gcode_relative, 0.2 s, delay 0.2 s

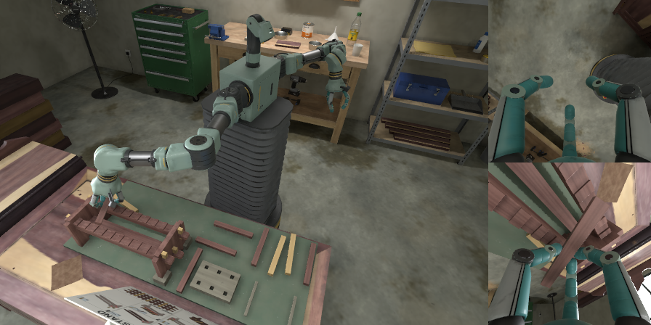R -141 -766 196, -32 -15 -93, -79 -50 36, 17, tips 0 -22 146, 10 9 143, -10 9 143. L 386 238 274, 26 -5 -97, -14 -99 2, 59, tips 0 37 146, 33 -19 147, -33 -19 147. Base. Camera 600 -1051 969, -37 64 -67, 85 52 3

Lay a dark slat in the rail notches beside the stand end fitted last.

T1 G91 G1 X-10.9 Y-6.4 Z-12.5 A-0.9 B0.4 C-4.5 S1.9
T2 G91 G1 X0.0 Y0.0 Z0.0 A0.0 B0.0 C0.0 S59.7
